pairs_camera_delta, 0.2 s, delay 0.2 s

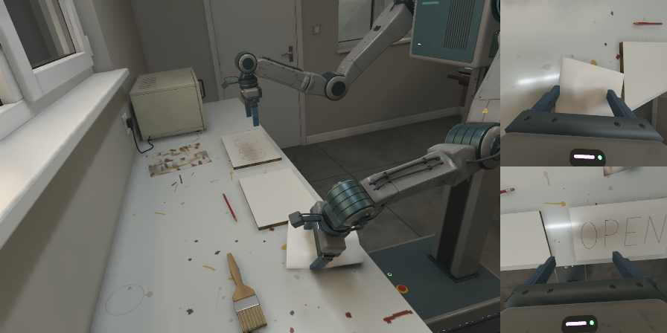R 8 -187 1200, 11 88 45, -22 -42 88, 110. L 150 191 753, -18 59 79, -4 -81 59, 91. Camera 565, -11 -88 -45

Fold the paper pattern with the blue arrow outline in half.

R: position x=-1 y=+1 z=+0 | L: position x=+14 y=+6 z=+7 rotation rx=-7.0 ry=+13.2 rz=+8.6 grip=+1
